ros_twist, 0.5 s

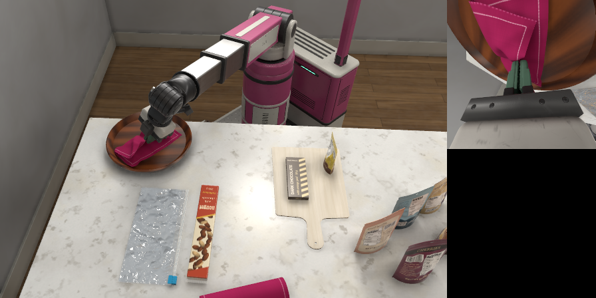R 704 242 54, 16 -36 -92, -6 93 -37, 2. Camera 1139 1069 986, -44 -51 -74, -75 66 -1

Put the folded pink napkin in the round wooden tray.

twist: {linear: {x: -0.003, y: 0.025, z: -0.038}, angular: {x: -0.13, y: 0.01, z: 0.00}}
gripper: {position: 0.000}
